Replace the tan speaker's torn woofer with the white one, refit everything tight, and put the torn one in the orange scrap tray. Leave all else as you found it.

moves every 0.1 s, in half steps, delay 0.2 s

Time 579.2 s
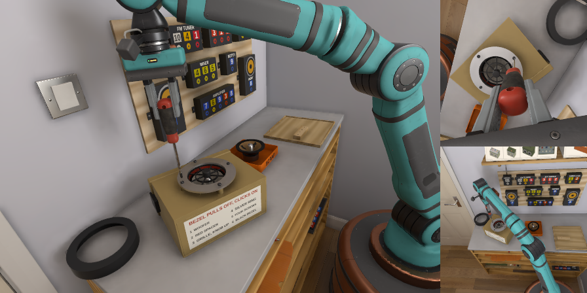C527 R468542368500600500401500488030

R519494555500358500500
R519494561500358500500
R520494564500360500500
R519498566500360500500
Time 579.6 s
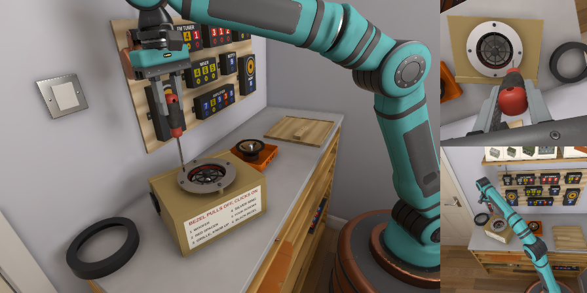C527 R470541375500600500438500421030

R518500563500360500500
R517500556499358502500
R514502551500358500500
R511504539500358500500
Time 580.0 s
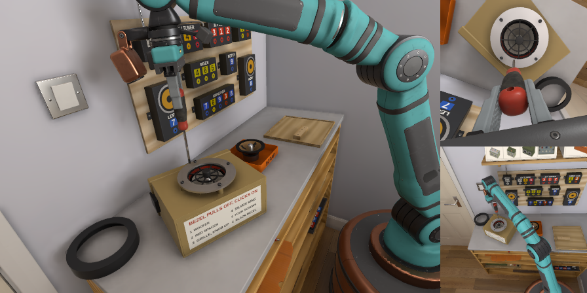C527 R472541384500600500511500401030

R508506529500356500500
R504508517500354500500
R503506508500356500500
R503510503500388500500
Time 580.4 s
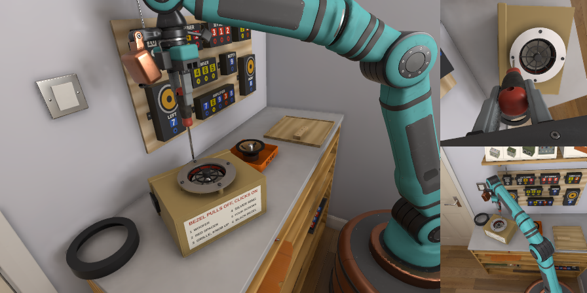C527 R473542391500600500578500437030

R504514501500436500500
R504512501500506500500
R504506501500570500500
R504504501500614500500
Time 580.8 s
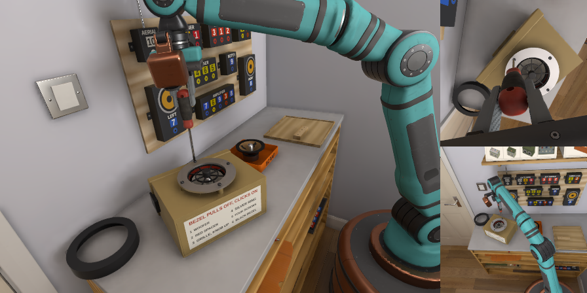C527 R474544392500600500600500497030

R504504500500636500500
R503504499500646500500
R503504499501648498500
R503504499501650498500
